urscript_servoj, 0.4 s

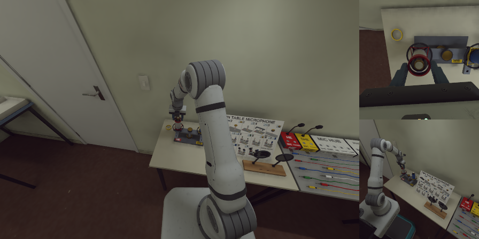R joints -17 39 98 -4 38 26, 622 166 212, 11 -1 -99, -10 -100 0, 50. Torso joints 597. Base. Camera 4 151 849, 69 0 -72, 1 -100 0
servoj([-0.3028, 0.6761, 1.7023, -0.0652, 0.6602, 0.4478])
rq_move(140)
set_torso([0.597])
set_base([0.000, 0.000, 0.0000])

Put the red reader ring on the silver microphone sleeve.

servoj([-0.3006, 0.6870, 1.7002, -0.0654, 0.6519, 0.4460])
rq_move(161)
set_base([0.000, 0.000, -0.0002])
